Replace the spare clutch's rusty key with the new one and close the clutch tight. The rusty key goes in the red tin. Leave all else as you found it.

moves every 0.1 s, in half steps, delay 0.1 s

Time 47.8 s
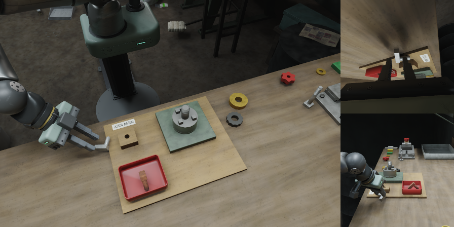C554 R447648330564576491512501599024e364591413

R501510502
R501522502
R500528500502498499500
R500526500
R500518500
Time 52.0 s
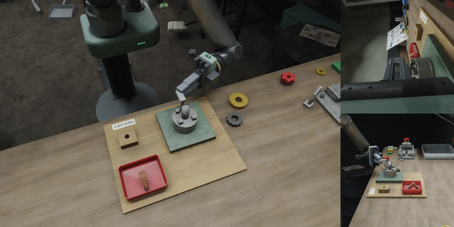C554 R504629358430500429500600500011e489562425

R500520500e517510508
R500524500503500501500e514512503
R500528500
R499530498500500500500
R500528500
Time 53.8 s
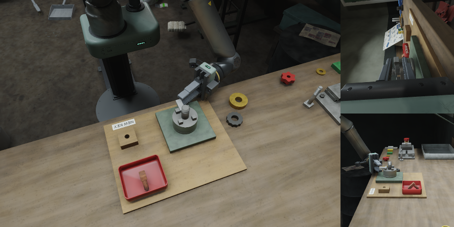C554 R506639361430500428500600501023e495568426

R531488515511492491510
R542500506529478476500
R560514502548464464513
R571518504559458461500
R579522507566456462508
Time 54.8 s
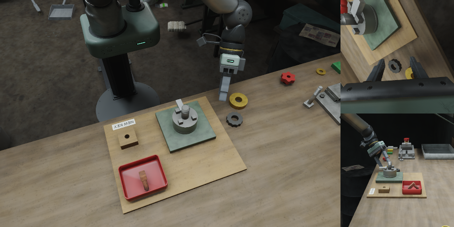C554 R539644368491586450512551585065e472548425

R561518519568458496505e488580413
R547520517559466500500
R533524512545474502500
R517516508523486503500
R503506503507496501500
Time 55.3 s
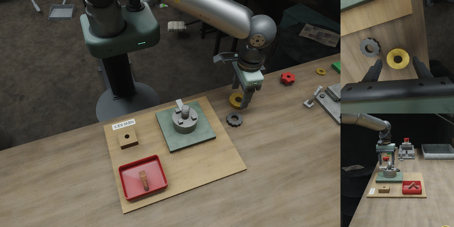C554 R553649372500600499483501599071e471568406

hold
hold
R500512500
R500524500
R500528500
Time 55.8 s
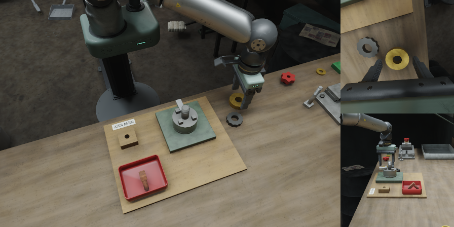C554 R553651372500600500482500598071e471570405

R500524500
R500514500
hold
hold
R500500500500500500460
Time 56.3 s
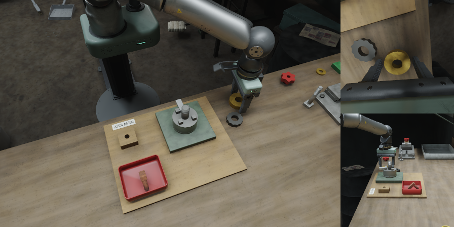C554 R553655372500600500482500598071e472572404

R500500500500500500460
R500500500500500500460
R500500500500500500490
R500500500500500500490
R500500500500500500490
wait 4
R500480500
R497458499500498500500
R483446490500492500500
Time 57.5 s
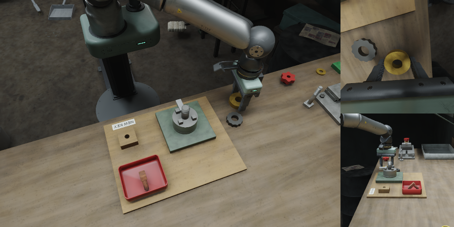C554 R553654372500600500482500598057e472571404

R463446479500484500500
R436446464500472500500
R422442456500462500500
R422448456500464500500e432478488
R428454460500466500500
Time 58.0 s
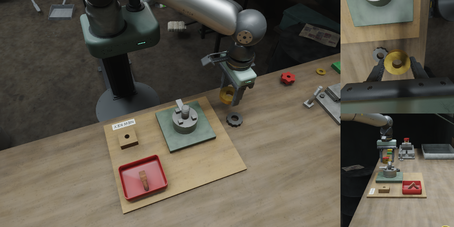C554 R540639365500600500462500592057e460563404

R430458461500468500500
R430460461500468500500
R422462456500462500500
R416466452500460500500
R432484464500470500500
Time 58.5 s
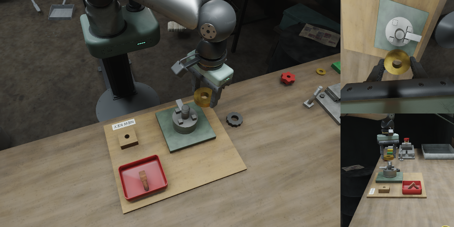C554 R519628353500600500433500575057e444559402

R457506477500480500500
R482510488
hold
hold
hold
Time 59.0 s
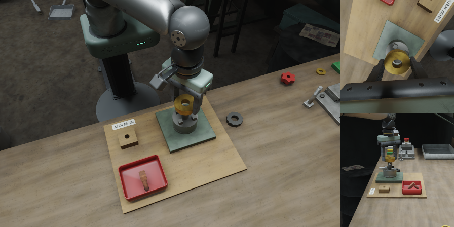C554 R509627347501600500422500562057e437559401

R500504500
R501512502e497510493
R500522500
R500528500
R500530500
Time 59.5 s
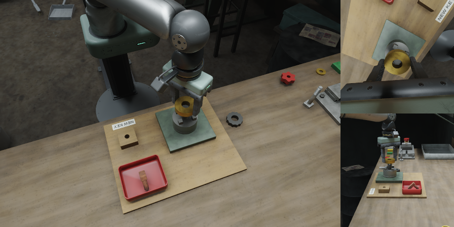C554 R509630347500600500422500562057e436560400

R500528500
R500518500
R501504502
hold
hold
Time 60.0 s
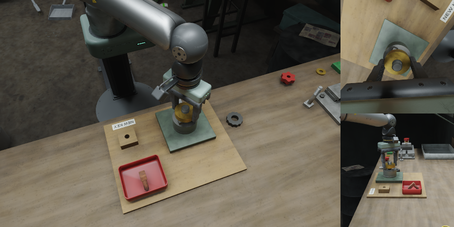C554 R509636347500600500422500562057e436562399

R500502500500500500513
hold
hold
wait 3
R500480500
R504460500500498500500
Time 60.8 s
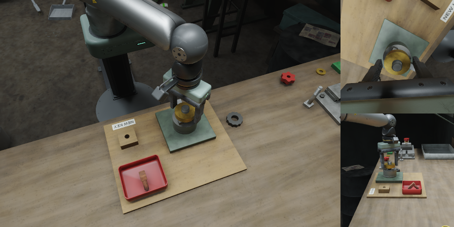C554 R509636347500600500422500562070e436562399

R527456506500488500500
R552468510500478500497
R576494515500468500500
R590520515498464501500
R587532514498466501500
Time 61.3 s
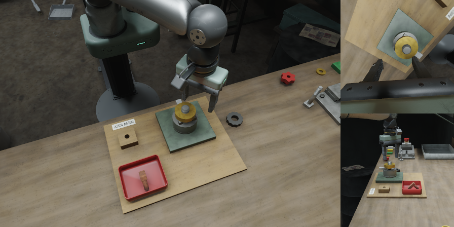C554 R519628349500600500413500549067e445563400

R578536514500468500496
R578552514500466500500e565556489
R583570516500466500500
R562572512500476500500
R533560505499486498500
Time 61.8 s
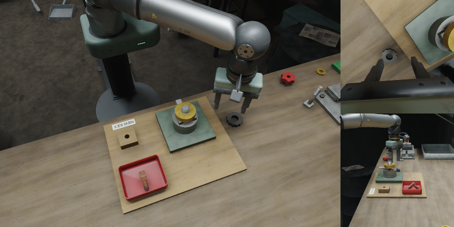C554 R543642353500600501402500518063e464577397

R512534501499494498500
hold
hold
hold
hold
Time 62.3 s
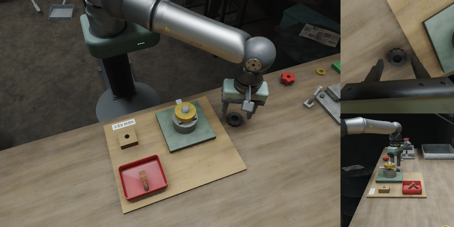C554 R547650354500600500401500512063e468582397

hold
R499512498
R499524498
R500528500
R502522499
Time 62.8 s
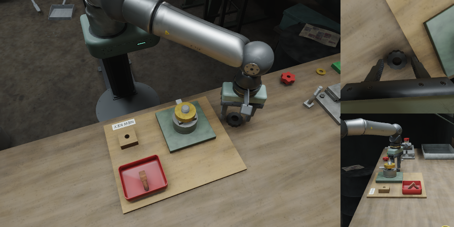C554 R547653354500600500401500512063e468583396

R500514500
hold
R500500500
R502500499500500500460
R500500500500500500460
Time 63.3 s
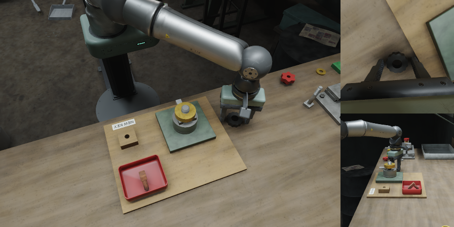C554 R547656354500600500401500512061e468584396

R500500500500500500460
R500500500500500500490
R500500500500500500490
R500500500500500500490
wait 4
R500474500
R496446500500496500500
R484414498500488500500e484466507
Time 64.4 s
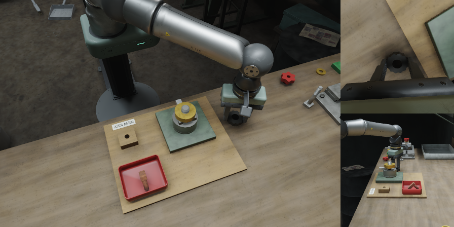C554 R547652354500600500401500511047e468583396

R469398494500480500500e472458506
R443404490500464500500e449452503
R424424485500450500500
R421452484500450500500
R429476487501452502500
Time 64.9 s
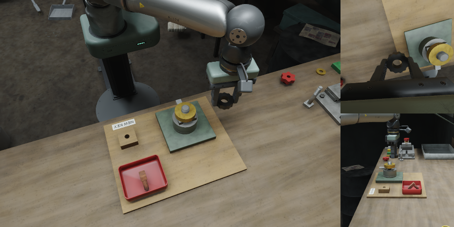C554 R533629351500600499402500479047e457571397

R420488487501446502500
R408492484502440499500
R419500485502448499500e422498492
R443510490500460500500e444506492
R469510494500478500500
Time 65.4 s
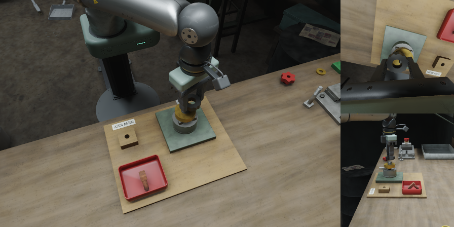C554 R511627348500600500424500435047e436567396

R490502498500494500500
hold
hold
R498506501
R500514500
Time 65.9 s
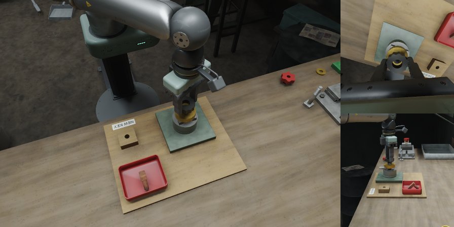C554 R509628347500600500428500430047e432567395

R500516500
R500514500500508500500
R500508500500546500500
R500504500500588500500
R500504500500606500500e510480513
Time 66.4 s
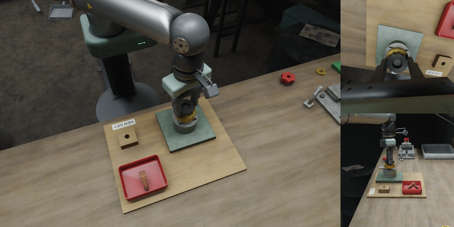C554 R509631347500600500414500450047e432567395

R500504500500608500500
R500504500500608500500
R500504500500610500500
R500502500500610500500e515482513
R501502502500610500500
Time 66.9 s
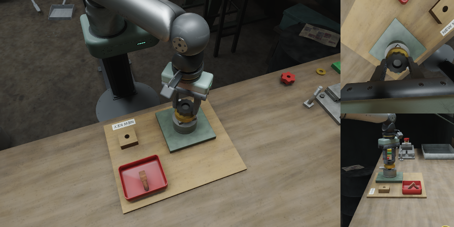C554 R509631347500600500413500549047e436561400

R500502500500610500500
R500502500500608500500
R500502500500608500500
R500502500500608500500e515486515
R500502500500608500500
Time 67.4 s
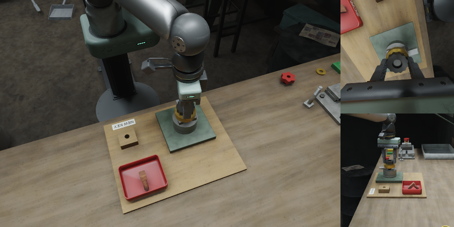C554 R509631347500600500500500600047e441555405

R500502500500608500500
R500502500500608500500
R500502500500608500500
R500500500500608500500e516490512
R500500500500610500500
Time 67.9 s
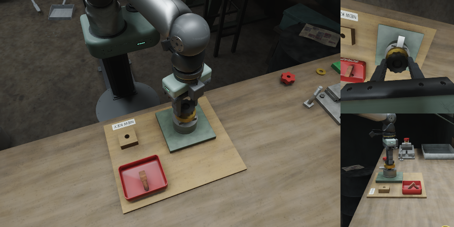C554 R509631347500600500586500551047e447551409

R500500500500608500500
R500500500500608500500
R500500500500608500500
R500500500500608500500
R500500500500608500500e516494512
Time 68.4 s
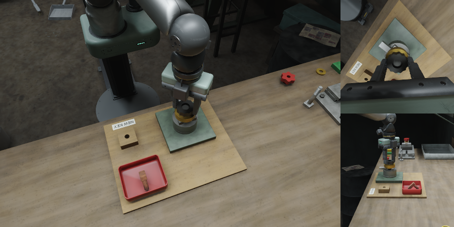C554 R509631347500600500587500450047e453549414

R500500500500608500500
R500498500500608500500
R500498500500608500500
R500498500500608500500
R500498500500608500500
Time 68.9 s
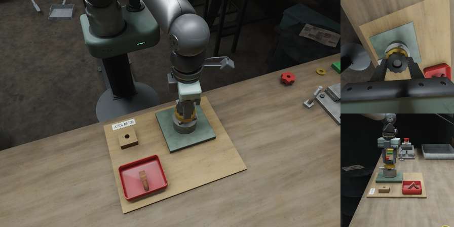C554 R509631347500600500501500400047e458547418

R500496500500608500500e516498511
R500496500500604500500
R500496500500578500500e523498514
R499498503501552502500e538502523
R499498503501542502500e563508534
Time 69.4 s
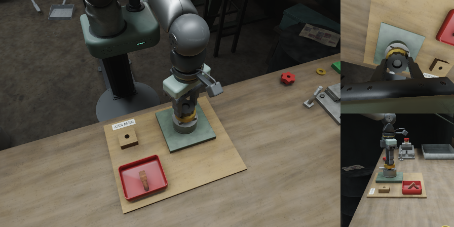C554 R509631347500600500423500437047e464547422

R498498501501540502500e582518543
R498498501501538502500e591530543
R500496500500528500500e572530534
R500496500500514500500
hold
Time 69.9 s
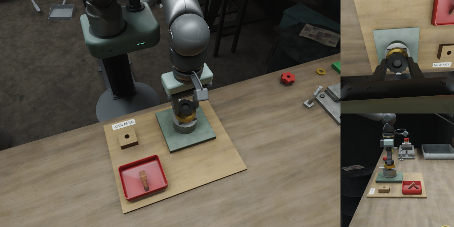C554 R509631347500600500406500465047e484552432

hold
R500496500500500500513
hold
hold
R498502501
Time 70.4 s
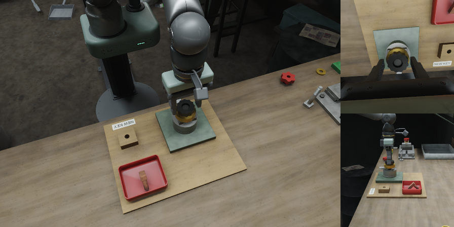C554 R509631347500600500406500466060e485552432

R498502501500492500500
R500502500500452500500
R500502500500412500500
R497500499500396500500
R498500501500392500500
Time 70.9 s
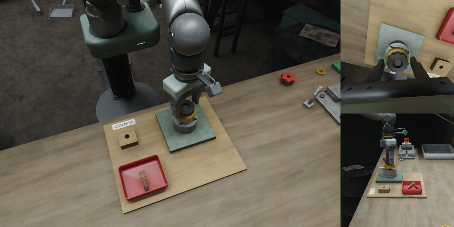C554 R509631347500600500431500427060e482551431

R500502500500392500500
R500502500500392500500
R500502500500392500500
R500500500500392500500
R500500500500392500500
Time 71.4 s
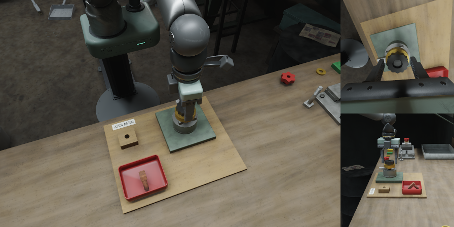C554 R509632347500600500529500404060e475548428

R500500500500392500500
R500500500500392500500
R500500500500392500500
R500500500500392500500
R500500500500392500500
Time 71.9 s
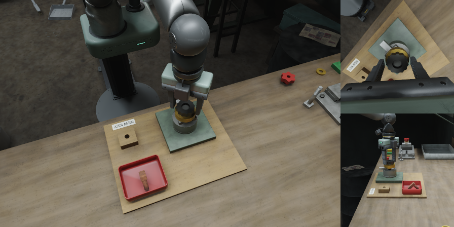C554 R509631347500600500597500477060e469547424

R500500500500392500500
R500500500500394500500
R500500500500392500500
R500500500500392500500
R500500500500392500500
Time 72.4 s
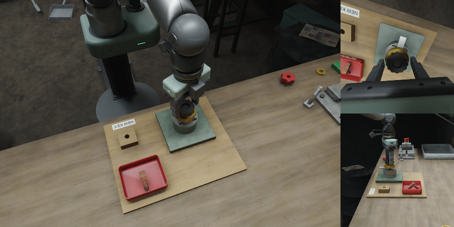C554 R509631347500600500569500573060e463547421

R500500500500392500500
R500500500500392500500
R500500500500392500500
R500500500500392500500
R500500500500392500500
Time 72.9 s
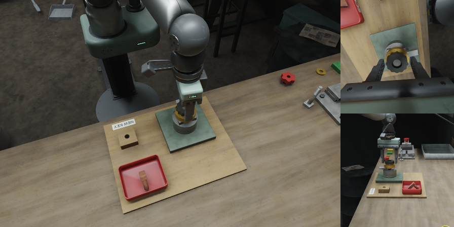C554 R509631347500600500471500596060e457547417

R500500500500392500500
R500500500500392500500
R500500500500392500500
R499500498500392500500
R499502498500392500500
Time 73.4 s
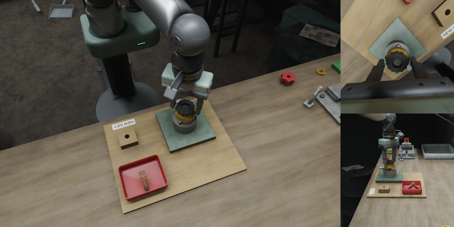C554 R509631347500600500403500523060e451549413

R500500500500400500500e485504491
R501500502500438500500
hold
hold
R500500500499500498460
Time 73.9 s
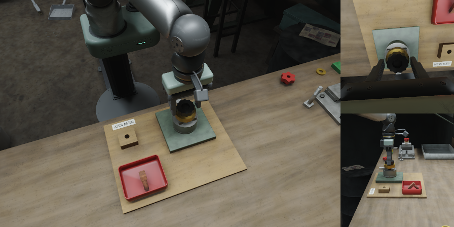C554 R509632347500600500406500465060e448551410

R500500500499500498460
R500498500500500500460
R500498500500500500490
R500498500500508500490
R500500500500548500490
R500500500500588500500
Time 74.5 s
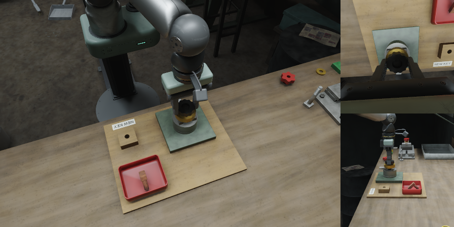C554 R509632347500600500406500467047e448550410

R500500500500604500500
R500500500500608500500
R500500500500608500500
R500500500500610500500
R500500500500608500500
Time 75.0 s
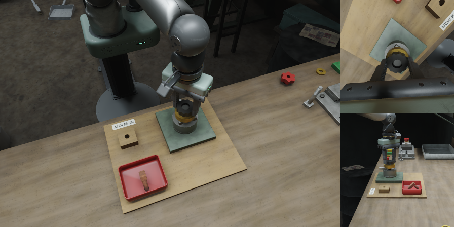C554 R509632347500600500419500558047e453548414

R500500500500608500500
R500500500500608500500
R500500500500608500500
R500500500500608500500
R500500500500608500500
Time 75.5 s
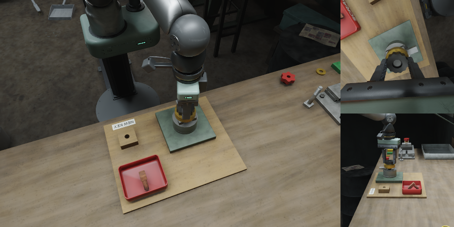C554 R509632347500600500510500600047e459547418

R500500500500610500500
R500500500500610500500
R500500500500608500500
R501500502500608500500
R501500502500608500500
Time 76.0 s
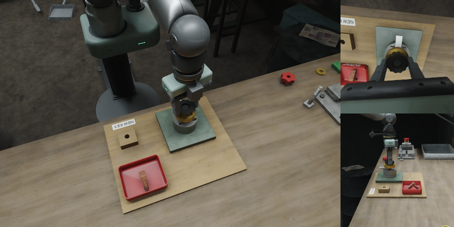C554 R509632347500600500591500541047e465547422

R501500502500608500500
R501500502500608500500
R501500502500608500500
R501500502500608500500
R501500502500608500500
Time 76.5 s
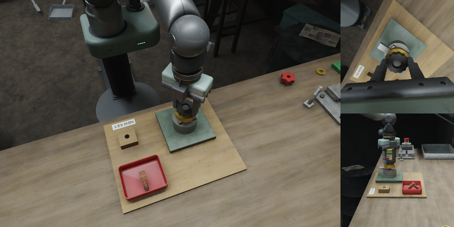C554 R509632347500600500581500441047e471547425

R501500502500608500500
R501500502500608500500
R501500502500608500500
R500500500500608500500
R500500500500608500500
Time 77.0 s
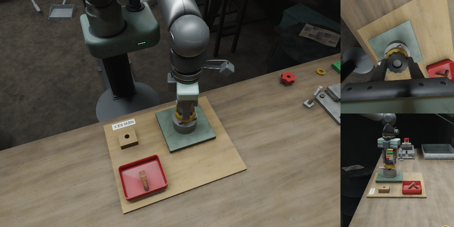C554 R509632347500600500490500400047e477549429

R500500500500608500500
R500500500500610500500
R500500500500602500500
R500500500500562500500
hold
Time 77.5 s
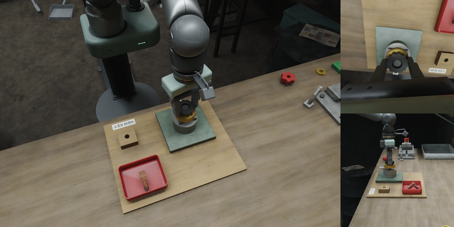C554 R509632347500600500410500457047e484552432

hold
hold
R500500500500500500513
hold
hold
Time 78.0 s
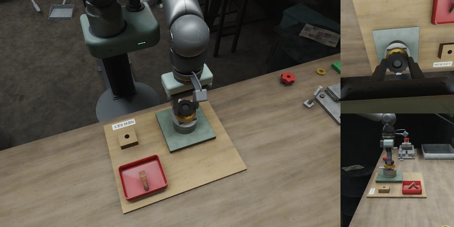C554 R509632347500600500406500465059e484552432

hold
R500500500500474500500
R500500500500430500500
R499498498500402500500
R500498500500392500500
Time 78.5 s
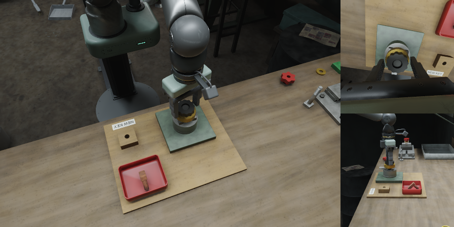C554 R509632347500600500424500435060e483551431

R500500500500392500500
R500500500500392500500
R500500500500392500500
R500500500500392500500
R500500500500392500500
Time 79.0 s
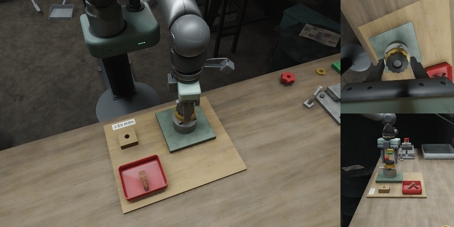C554 R509632347500600500518500402060e476548428

R500500500500392500500
R500500500500392500500
R500500500500392500500
R500500500500392500500
R500500500500392500500e485500491
